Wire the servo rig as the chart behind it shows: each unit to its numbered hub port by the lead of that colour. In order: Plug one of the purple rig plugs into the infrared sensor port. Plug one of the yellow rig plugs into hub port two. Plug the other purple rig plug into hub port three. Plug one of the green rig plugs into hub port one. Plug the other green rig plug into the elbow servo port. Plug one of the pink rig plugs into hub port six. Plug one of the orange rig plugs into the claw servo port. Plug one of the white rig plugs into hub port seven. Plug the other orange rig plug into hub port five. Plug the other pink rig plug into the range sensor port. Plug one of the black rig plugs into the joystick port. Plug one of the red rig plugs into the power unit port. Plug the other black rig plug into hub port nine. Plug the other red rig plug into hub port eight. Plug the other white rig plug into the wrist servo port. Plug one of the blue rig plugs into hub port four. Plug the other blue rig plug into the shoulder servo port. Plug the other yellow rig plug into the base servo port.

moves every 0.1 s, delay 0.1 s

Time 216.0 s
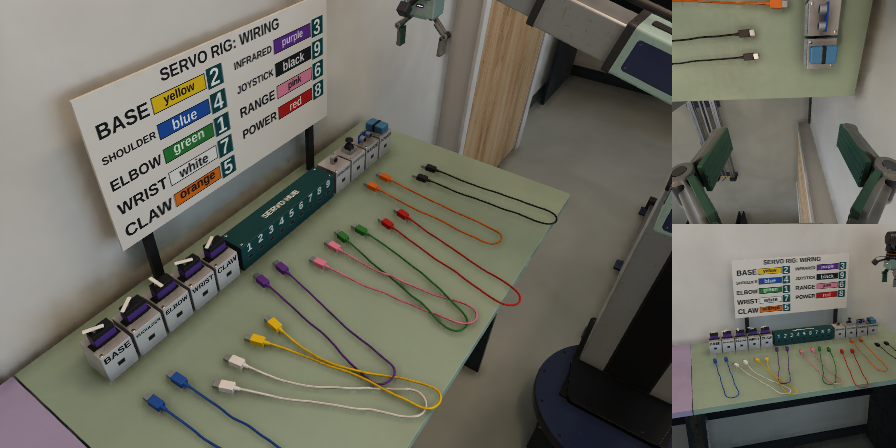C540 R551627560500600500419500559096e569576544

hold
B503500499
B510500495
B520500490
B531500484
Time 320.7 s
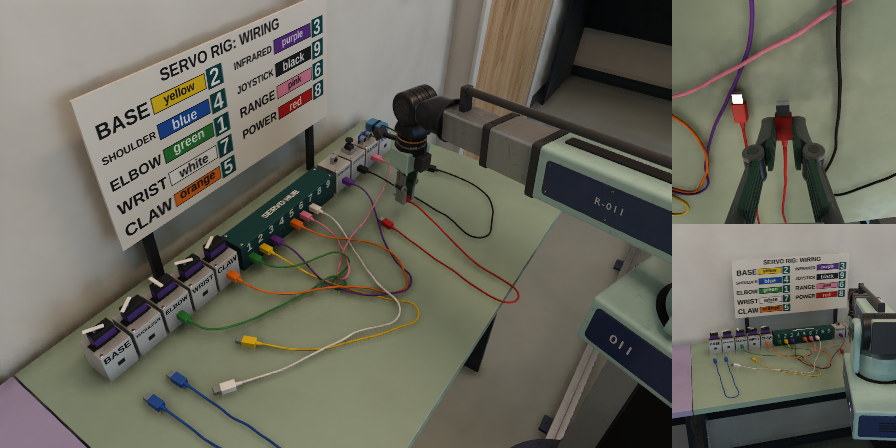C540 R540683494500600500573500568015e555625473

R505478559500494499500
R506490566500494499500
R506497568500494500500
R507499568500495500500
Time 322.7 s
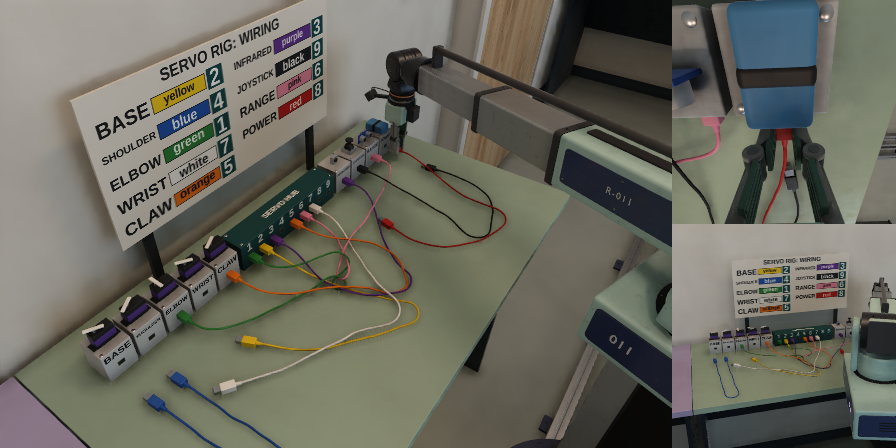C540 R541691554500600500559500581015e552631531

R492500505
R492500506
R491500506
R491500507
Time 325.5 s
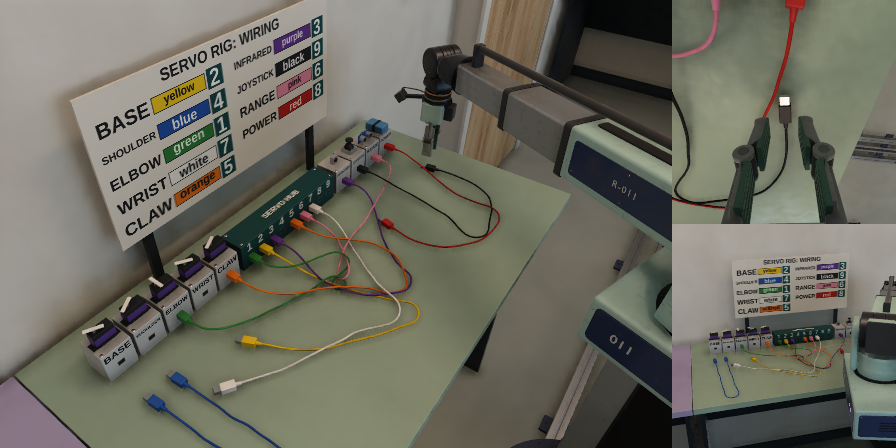C540 R561683541500600500544500590028e570624518

hold
R500500500
R502505499500500500495
R506513498
R510522498
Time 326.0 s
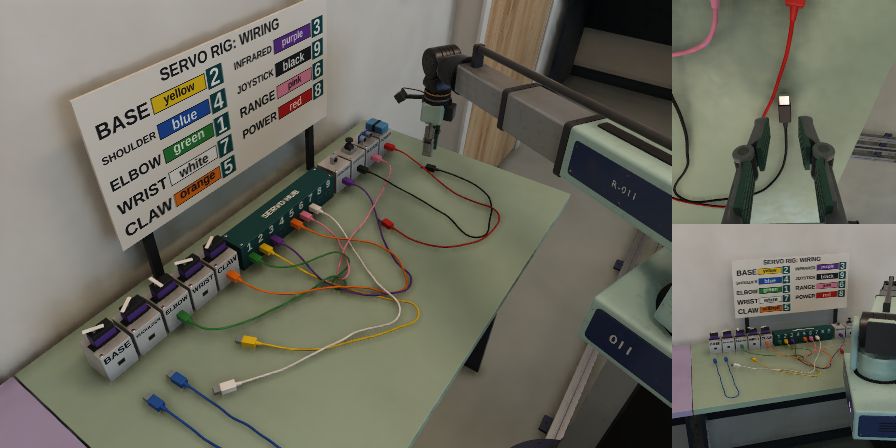C540 R561683541500600500544500590028e570624518

R510528498
R508528498
R504523499
R502516499
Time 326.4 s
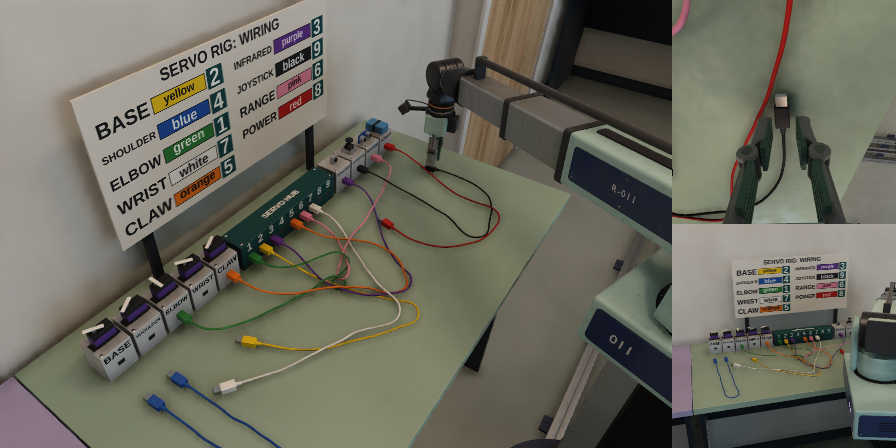C540 R564692540500600500544500590023e573632517

R500508500
hold
R500501500
hold
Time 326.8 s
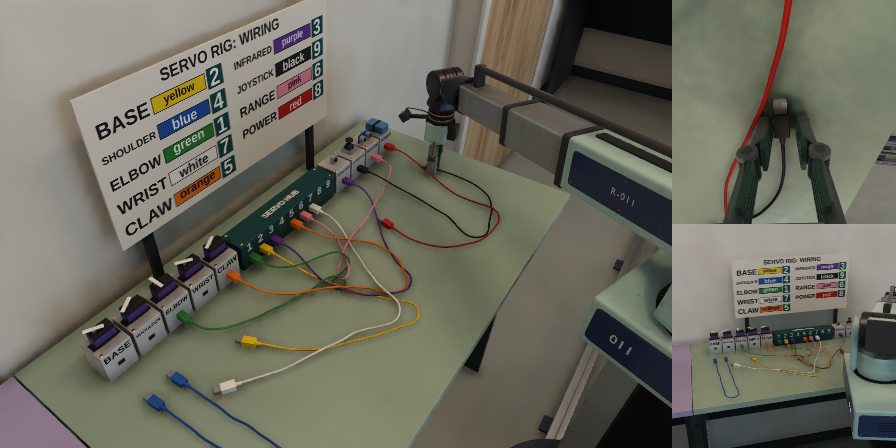C540 R564696540500600500544500590023e573635517

hold
R500500500500500500477
hold
hold
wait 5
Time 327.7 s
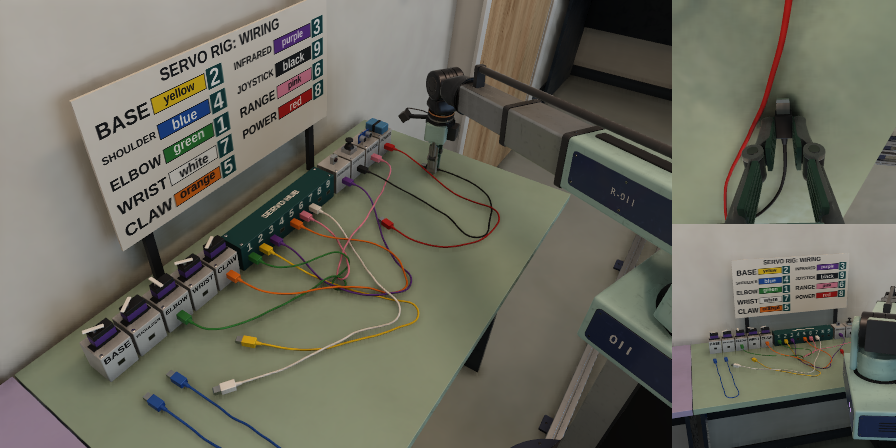C540 R564696540500600500544500590015e573635517

R500493500
R500480500
R498464498
R493451495500502500500
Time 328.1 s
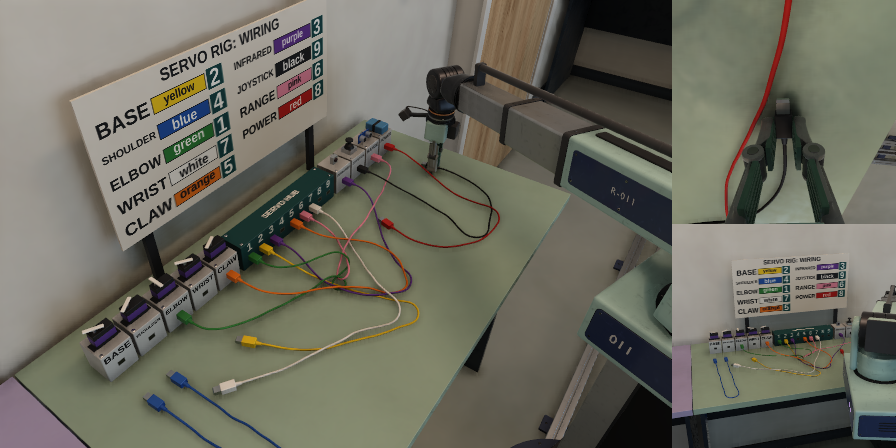C540 R564694540500600500544500590015e573633517

R484449488
R473454481500503500500
R463467473500503500500
R455481467500504500500
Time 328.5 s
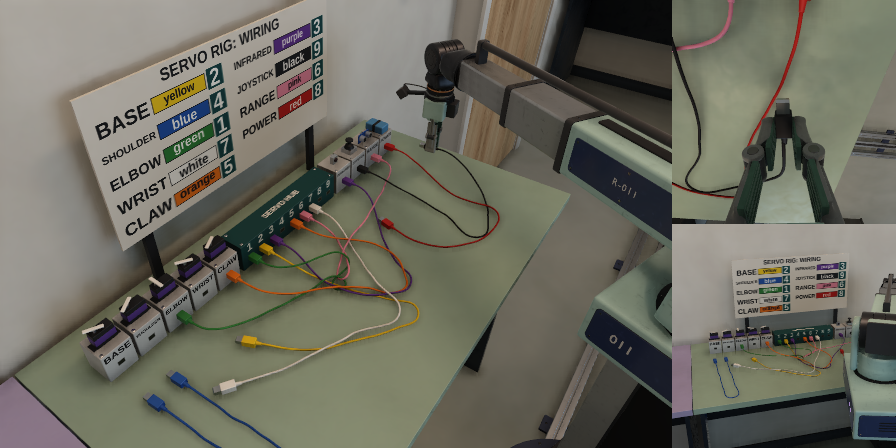C540 R560677536500600500546500589015e569619513

R451491464499504500500
R450498463499504500500
R450500464500504501500
R450500463500504501500
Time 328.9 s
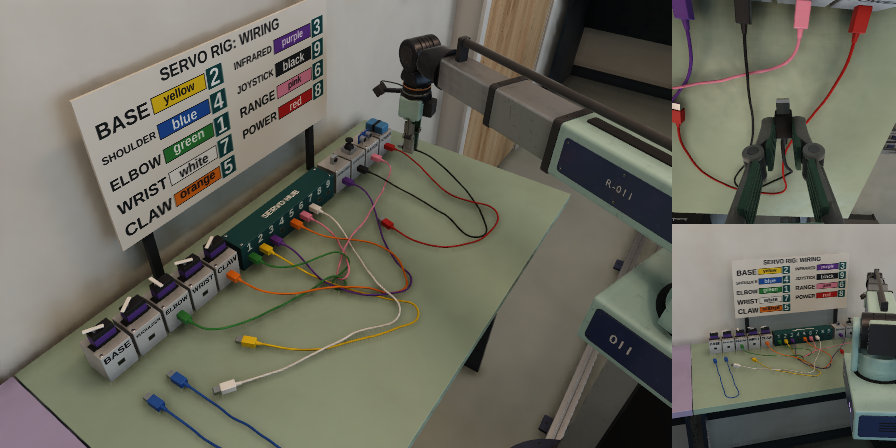C540 R543672524501600500550500586015e555614503

R450500463500504501500
R449500463500504500500
R450504464500503500500
R450511466500503500500
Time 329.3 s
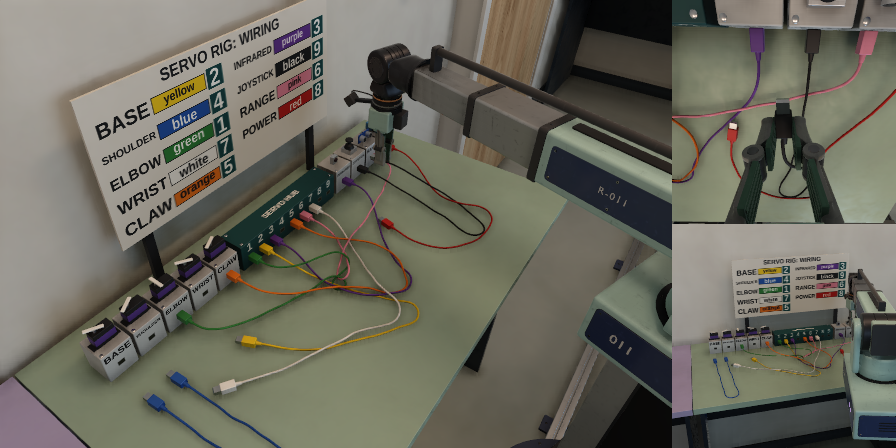C540 R526672511500600500555500584015e540614491

R455523472499503501500
R462536480499503501500
R473542488499503501500
R483541495500502500500
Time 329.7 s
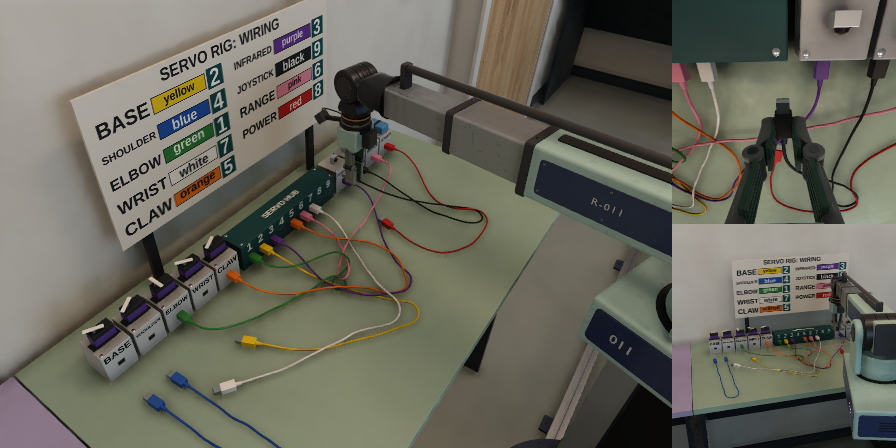C540 R509679501500600500558500582015e526620482

R492530500
R498516501
hold
R500501500
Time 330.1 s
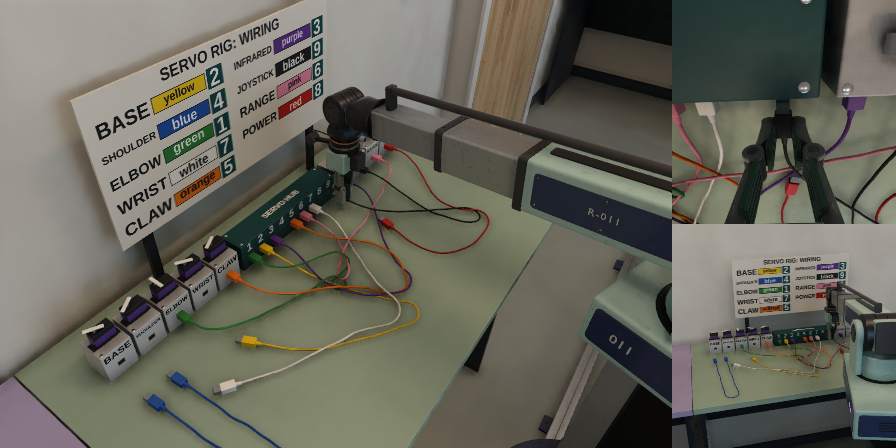C540 R505691500500600500559500581015e522630482

hold
hold
hold
R498500502
R495500504
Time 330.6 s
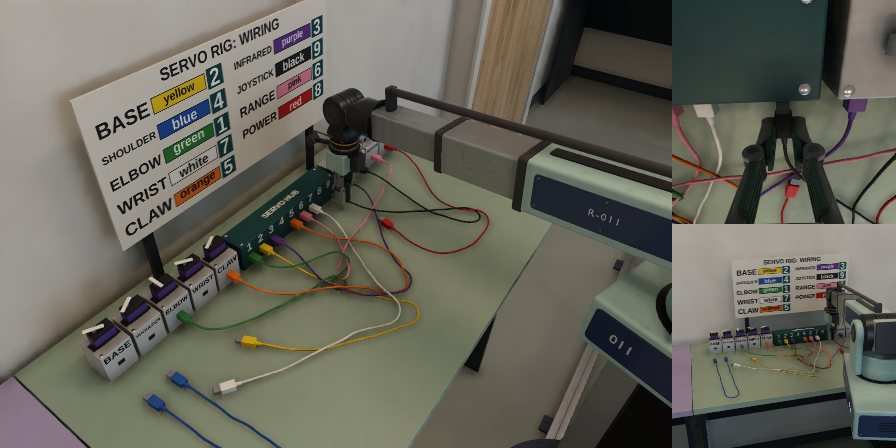C540 R505691500500600500559500581015e522631482

R493500505
R493499505
R493499505
R492500505
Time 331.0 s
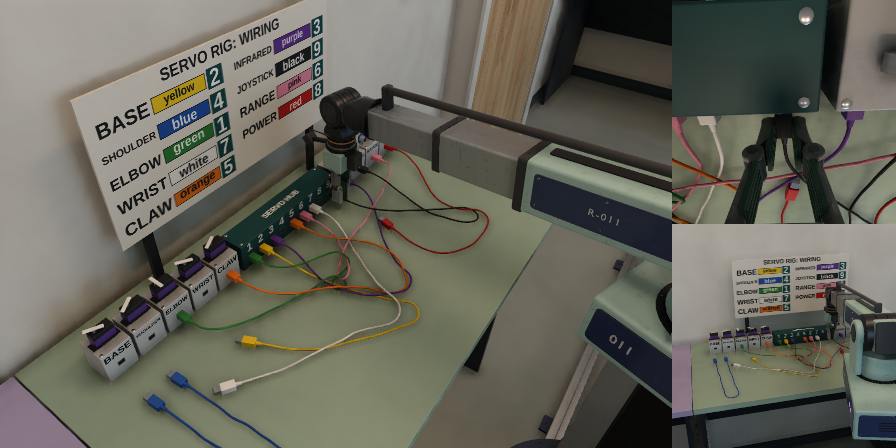C540 R503691501500600500559500581015e520631483

R491500506
R491500506
R491500507
R492500506
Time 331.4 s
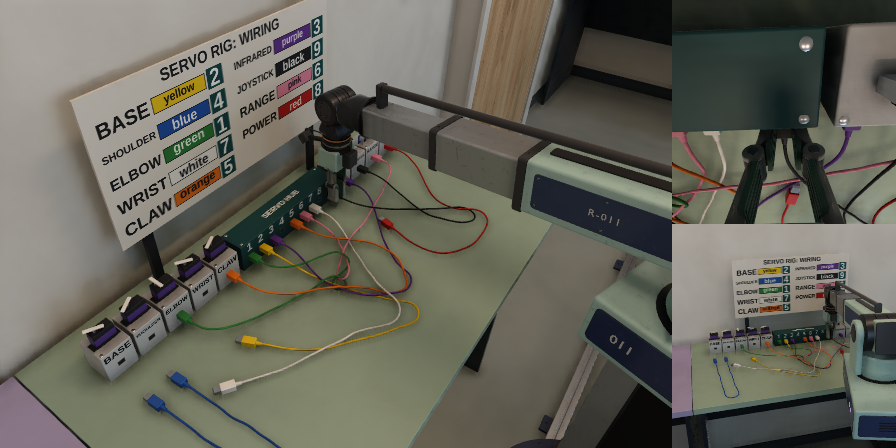C540 R501691503501600500559500581015e517631485

R492500506
R495500503
R499500501
R502500499
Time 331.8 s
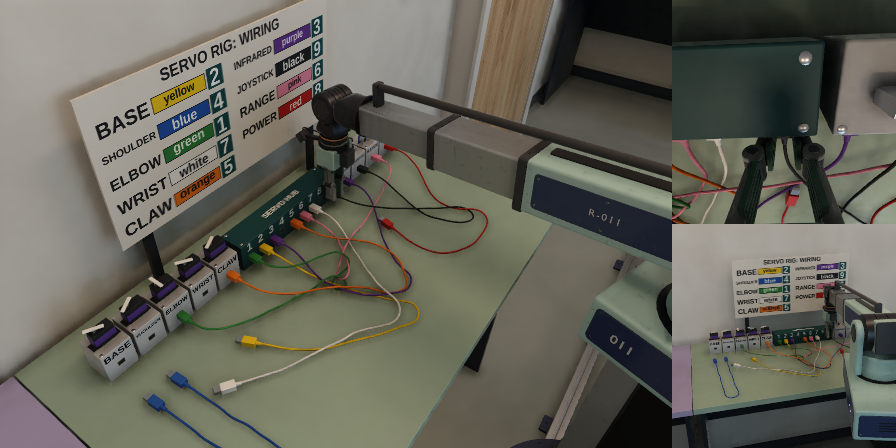C540 R500691504501600499559500581015e516631487

R502500498
hold
hold
R502499498500500500514
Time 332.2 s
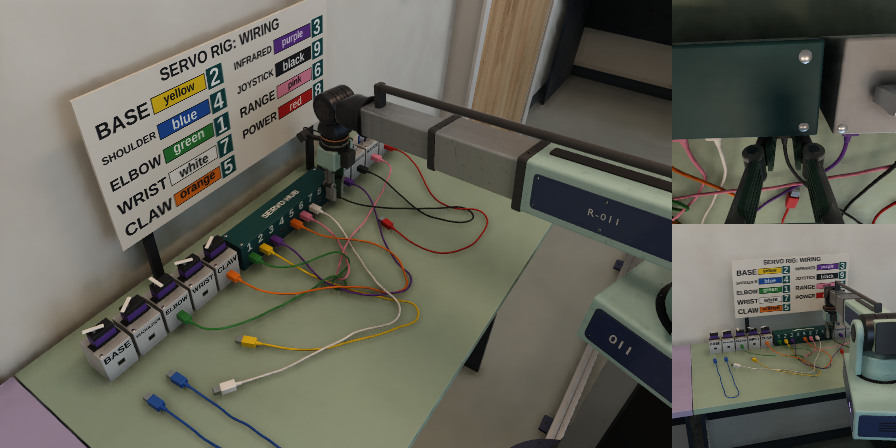C540 R500691504500600500559500581015e517631486

R502499498500500500513
hold
hold
R501493500
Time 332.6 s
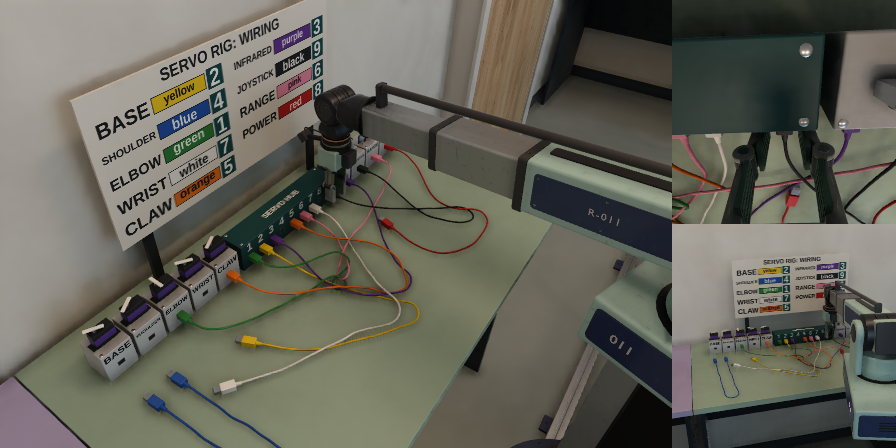C540 R500691503500600500559500581028e517631485

R504479498499501500500
R515473491500505500500
R533478479500510500500
R549490469500514500500
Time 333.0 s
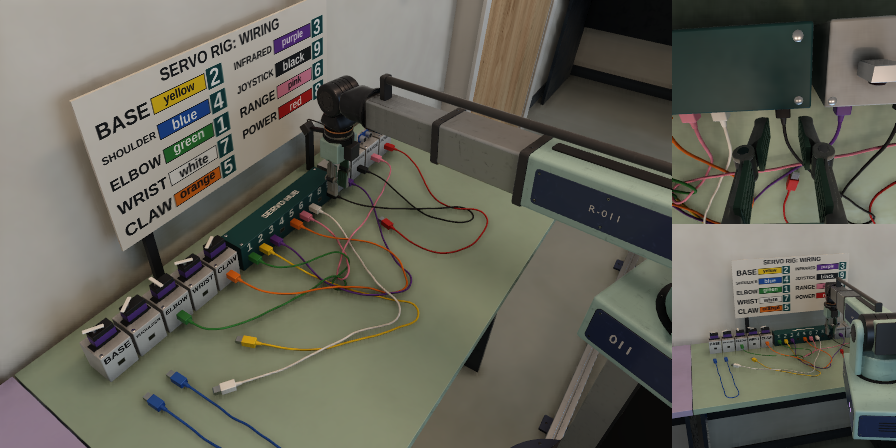C540 R503684502500600500562500579028e519626485

R557498464500516500500
R555501465500515500500
R548502469500512500500
R535502478500509500500
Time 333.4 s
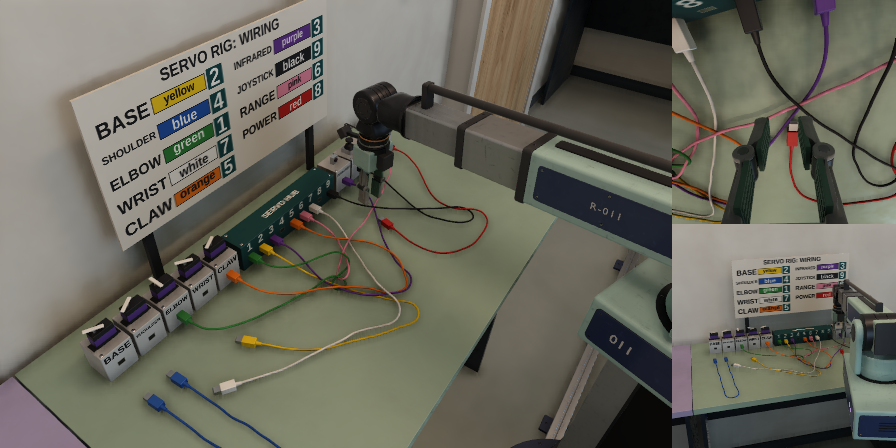C540 R522683490500600500575500566028e536624472

R519501488
hold
R501500500499500499500
hold
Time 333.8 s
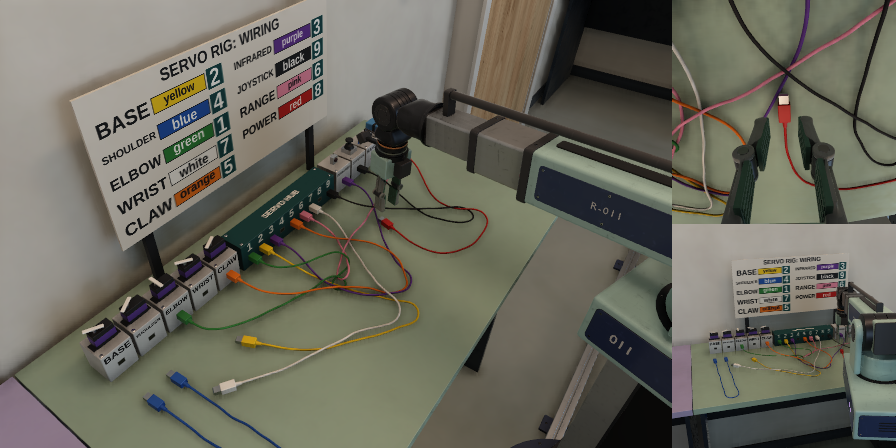C540 R529683485499600500579500562028e545624466

R500500500
hold
R501505498500500500495
R503513496
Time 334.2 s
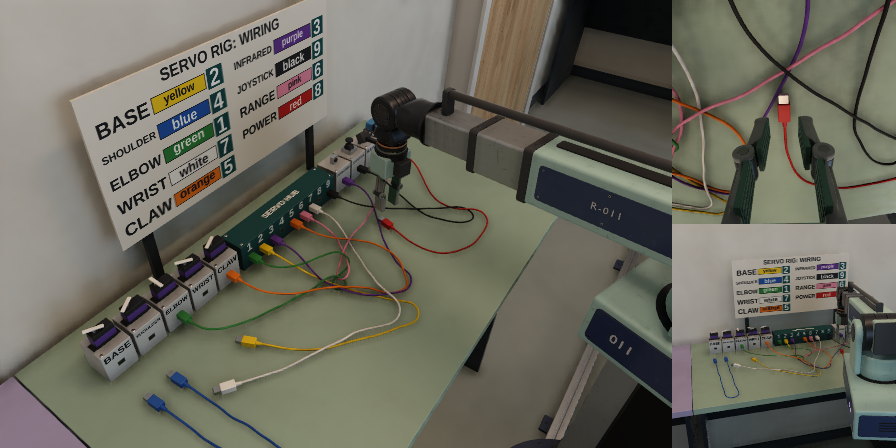C540 R529683485500600500579500562028e545624467

R505521494
R504526494
R503526495
R502523497
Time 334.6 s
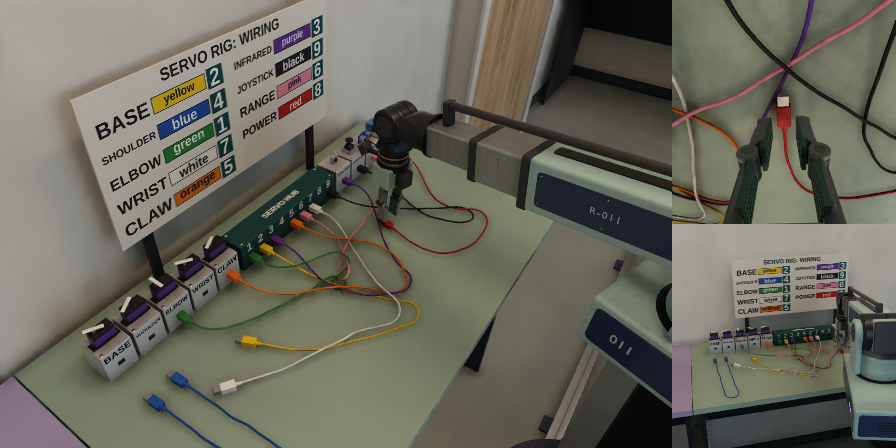C540 R530691483500600500579500562023e546629465

R501516499
hold
hold
hold
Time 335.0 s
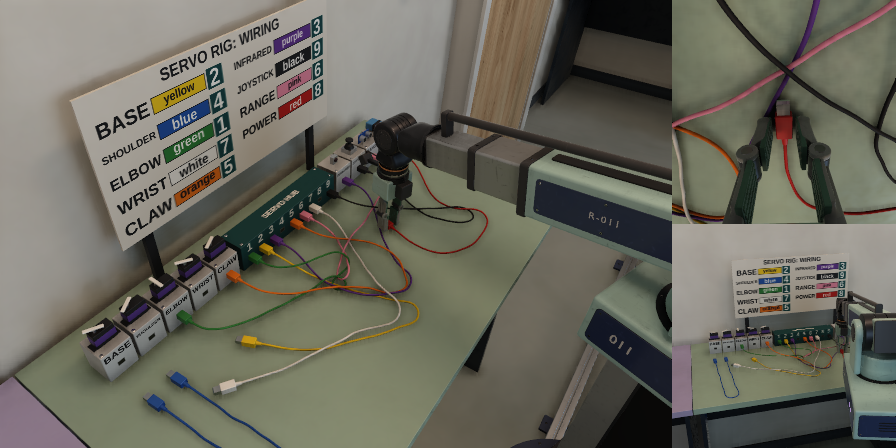C540 R530696483500600500579500562023e546634465

R500500500500500500477
hold
hold
hold
R500498500
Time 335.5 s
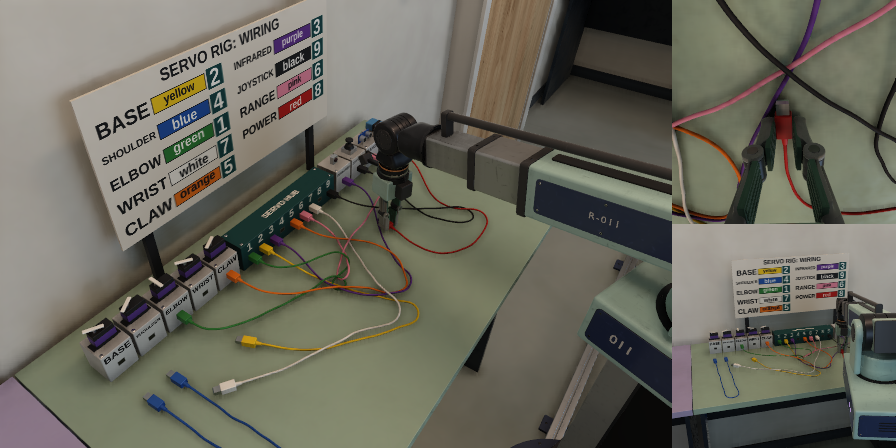C540 R530696483500600500579500562015e546634465

R500486500500499500500
R497472501500497500500
R485462505500494500500
R469461509500491500500
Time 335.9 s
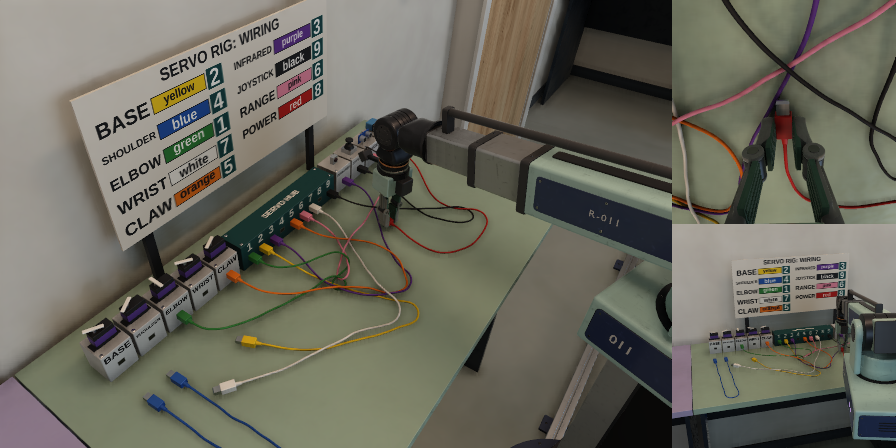C540 R530692483500600500578500563015e546631465

R453473514500488500500
R444487517500487500500
R440503519500487500500
R443514519500488500500
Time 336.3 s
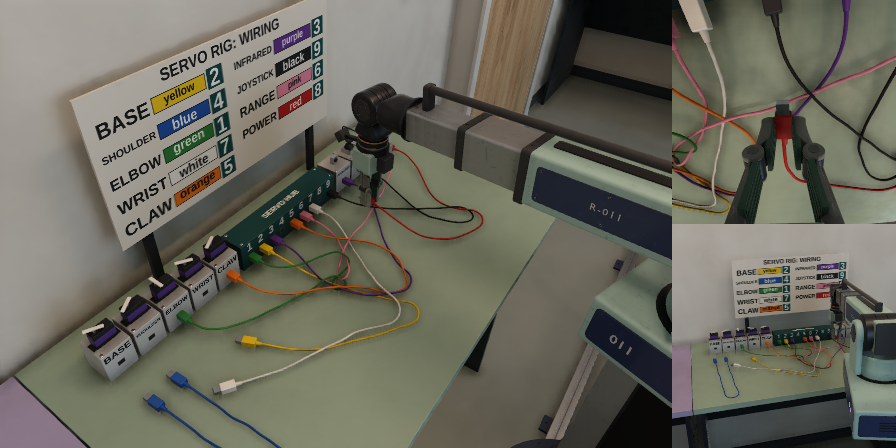C540 R517681487500600500569500572015e533622469

R458523515500491501500
R475527511500494501500
R489521505
hold
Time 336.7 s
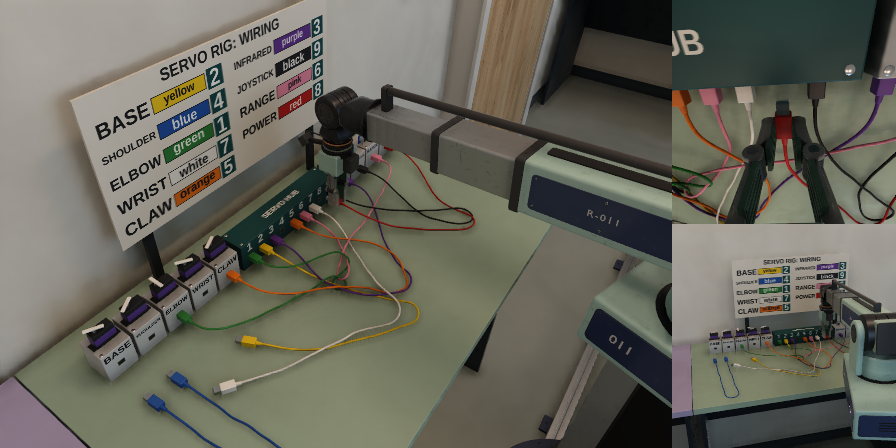C540 R500688493500600500560500580015e518628476

hold
hold
hold
R498500502
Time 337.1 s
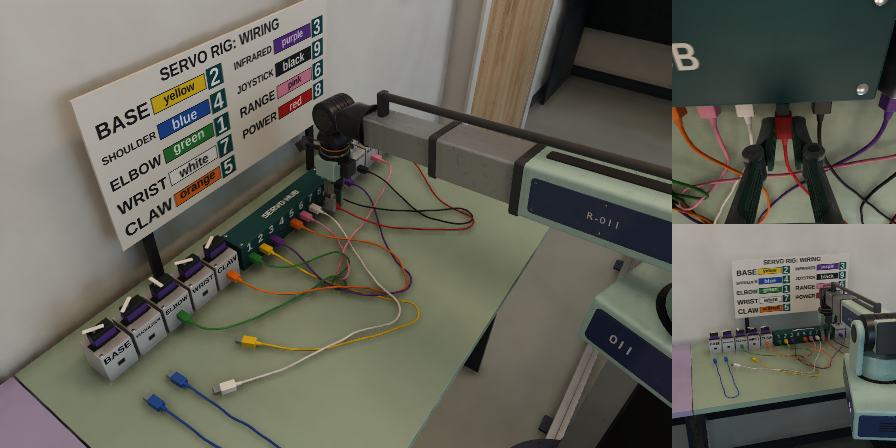C540 R499690493500600500559500580015e517630476

R495500504
R493500506
R493500506
R493500505
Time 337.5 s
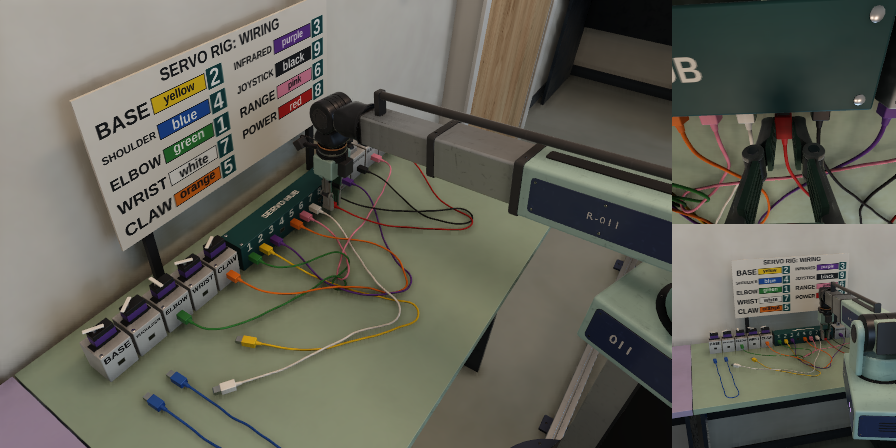C540 R498690495500600500559500580015e516630477

R493500505
R492500506
R491499507
R491500507
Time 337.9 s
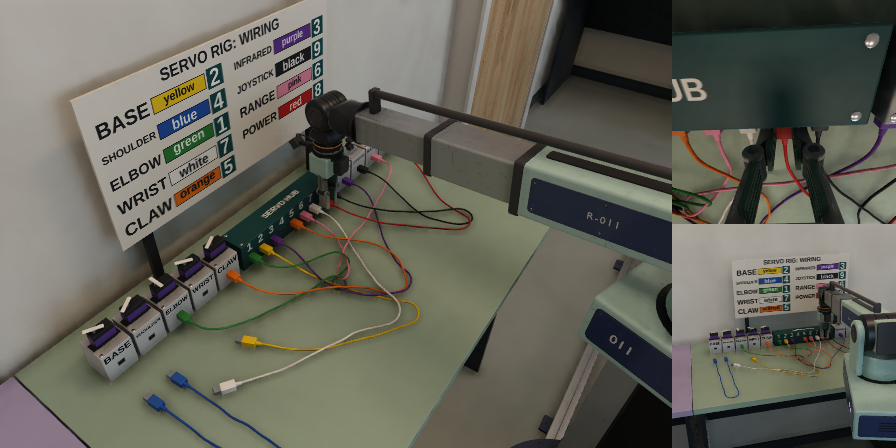C540 R495690496500600499559500580015e514630479

R491500506
hold
hold
R499500501
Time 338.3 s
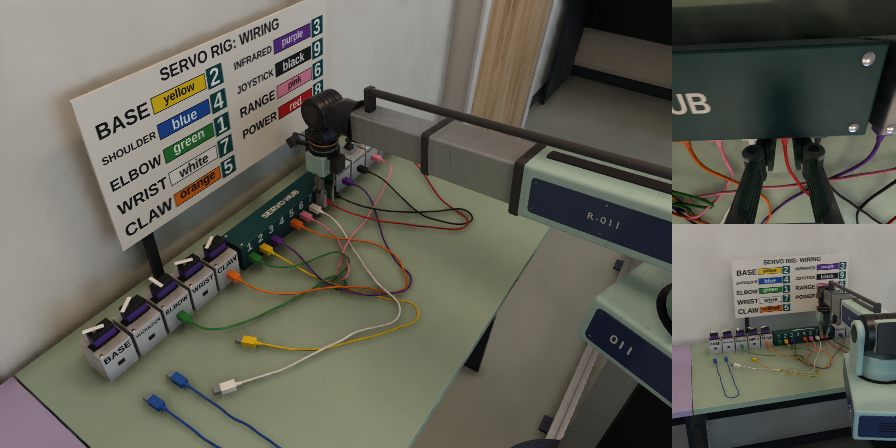C540 R494690497501600499559500580015e511631481

R502500499
hold
hold
hold
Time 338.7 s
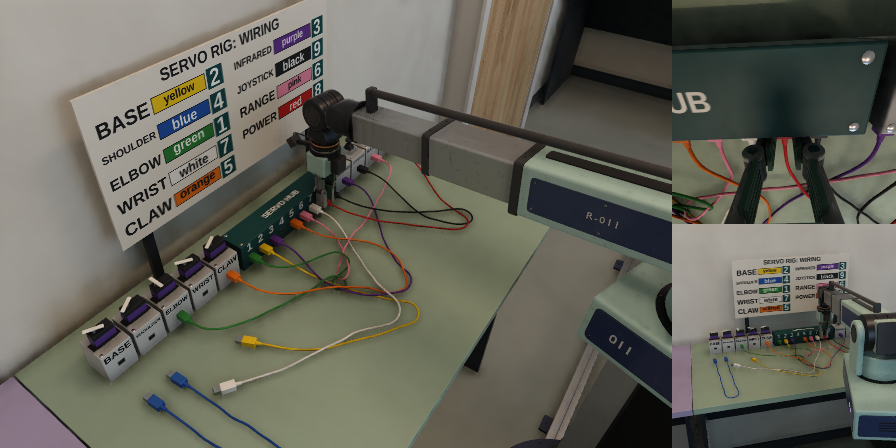C540 R494691497500600500559500580015e512630480

R502499498500500499515
R502499498500500499507
hold
hold
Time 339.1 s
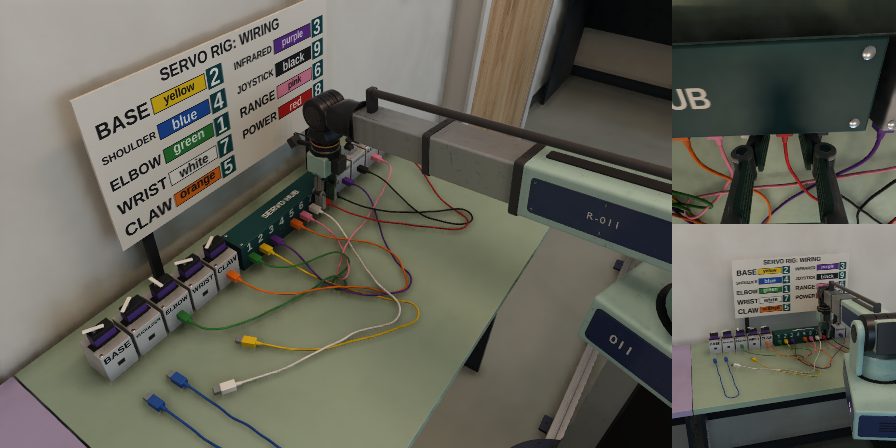C540 R495690497500600500559500580029e512630480

hold
hold
hold
hold
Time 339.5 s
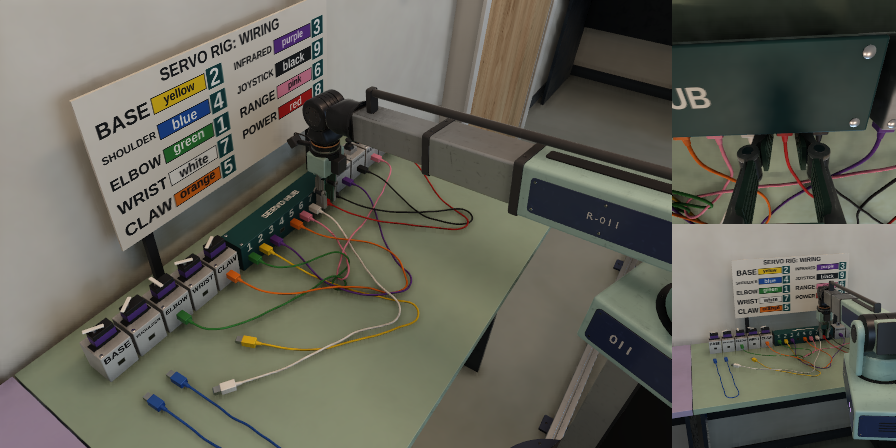C540 R495690497500600500559500580022e512630480

R500498500
R499486499500499500500
R498474494500498500500
R492473476500494501500
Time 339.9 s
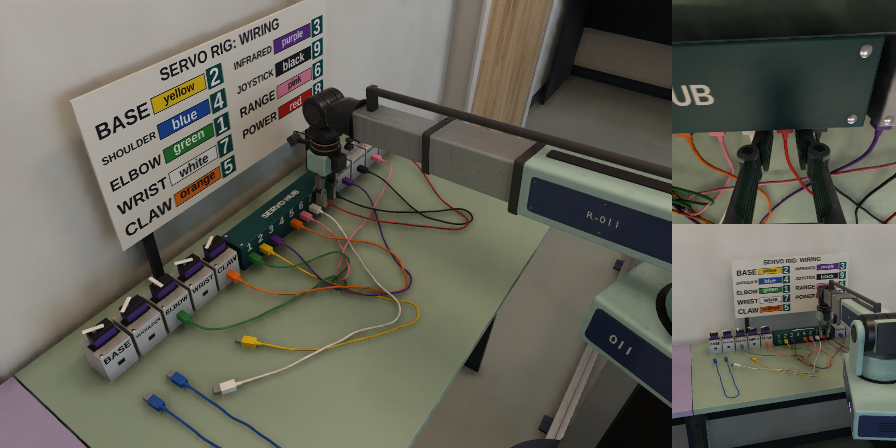C540 R494688497500600500559500581022e512629480

R485482456500491500500
R479493442500488500500
R477498437500487500500
R477500437500486500500
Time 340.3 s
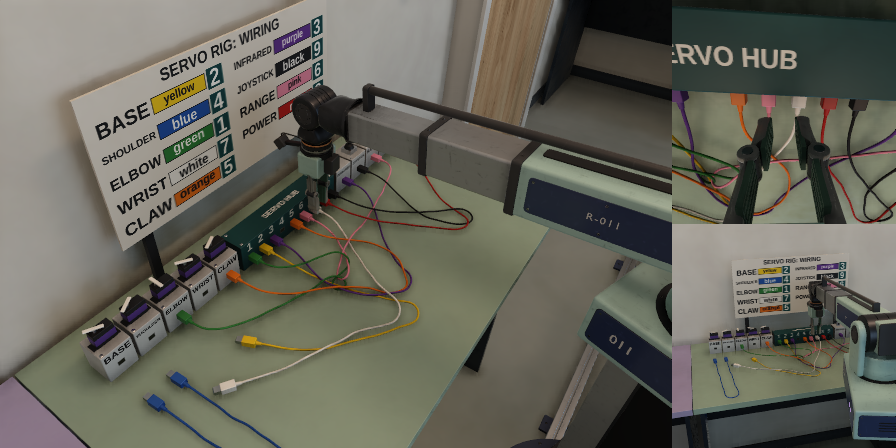C540 R489682482500600500550500587022e509623468

R478500436500485500500
R477501436500484500500
R477501436499484500500
R477501437499484500500
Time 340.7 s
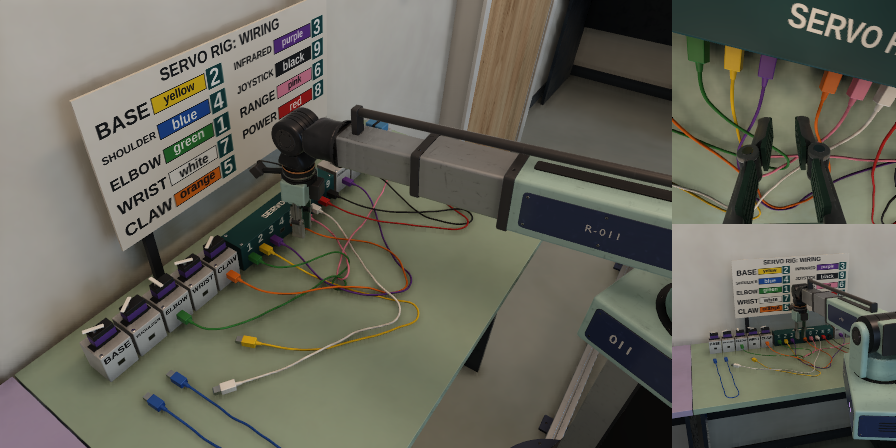C540 R481682459500600501533499594022e503623448

R477501437499483500500
R478501437499483500500
R478501436499483501500
R478501436500483501500
